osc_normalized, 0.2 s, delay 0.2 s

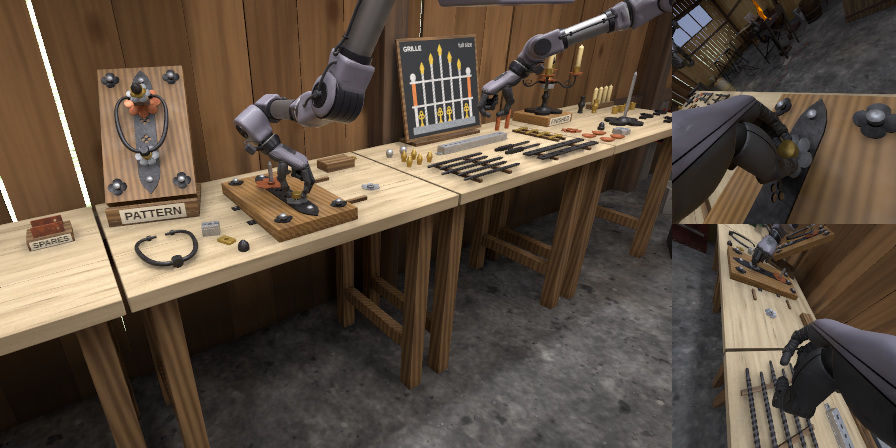R 231 -300 1033, 0 0 -100, 62 78 0, 7, tips 15 31 109, 22 61 110, 5 44 74, -11 40 66, -27 37 60. L 354 328 886, -3 -3 -100, 58 81 -4, 22, tips 15 -28 124, 22 -66 125, 5 -64 125, -12 -43 55, -28 -40 51. Base. Camera -668 814 1323, 78 -46 -43, -52 -85 -3

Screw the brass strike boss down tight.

[0.000, 0.000, 0.000, 0.000, 0.000, 0.000, 0.87, 0.000, 0.000, 0.000, 0.000, 0.000, 0.000, 0.000, 0.000, 0.000, 0.000, 0.000, 0.000, 0.000, 0.000, 0.000, -0.001, -0.001, 0.011, -0.008, -0.001, 0.190, 0.50, -0.007, 0.038, 0.006, 0.000, -0.026, 0.007, 0.000, -0.019, 0.007, 0.000, 0.000, 0.000, 0.000, 0.000, 0.000, 0.000, 0.000, 0.000]
